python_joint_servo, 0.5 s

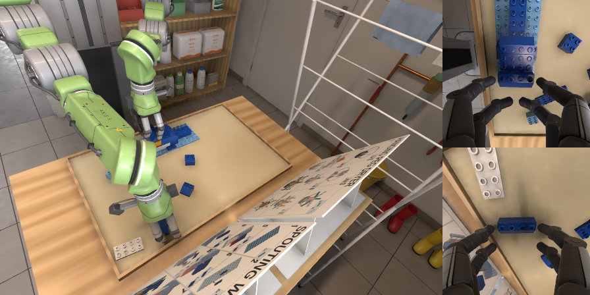R joints -7 35 36 22 157 106 -11, 664 -83 876, 5 19 -98, -96 27 0, 73, tips 18 -44 147, 18 45 147, -18 45 147, -18 -45 147. L joints -32 -31 88 55 122 145 -26, 395 1 932, 0 0 -100, 100 0 0, 68, tips 18 41 146, 18 -43 147, -18 -13 141, -18 13 141. Torso joints 725. Base. Camera 920 -207 1448, -48 51 -71, 61 78 15
right.servo_j([-0.118, 0.603, 0.621, 0.381, 2.738, 1.850, -0.197])
right.gripper.move(0.073)
right.move_thumb(0.018, -0.044, 0.147)
right.move_index(0.018, 0.045, 0.147)
right.move_middle(-0.018, 0.045, 0.147)
right.move_ring(-0.018, -0.045, 0.147)
left.servo_j([-0.559, -0.550, 1.533, 0.967, 2.129, 2.538, -0.455])
left.gripper.move(0.068)
left.move_thumb(0.018, 0.041, 0.146)
left.move_index(0.018, -0.043, 0.147)
left.move_middle(-0.018, -0.013, 0.141)
left.move_ring(-0.018, 0.013, 0.141)
torso.move(0.725)
base.move(0.000, 0.000, 0.000)

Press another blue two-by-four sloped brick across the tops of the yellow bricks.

right.servo_j([-0.119, 0.595, 0.635, 0.384, 2.731, 1.862, -0.200])
right.gripper.move(0.074)
right.move_thumb(0.018, -0.045, 0.147)
left.servo_j([-0.515, -0.346, 1.462, 0.860, 2.082, 2.596, -0.546])
left.gripper.move(0.073)
left.move_thumb(0.018, 0.044, 0.146)
left.move_index(0.018, -0.045, 0.147)
left.move_middle(-0.018, -0.043, 0.146)
left.move_ring(-0.018, 0.043, 0.146)
torso.move(0.722)
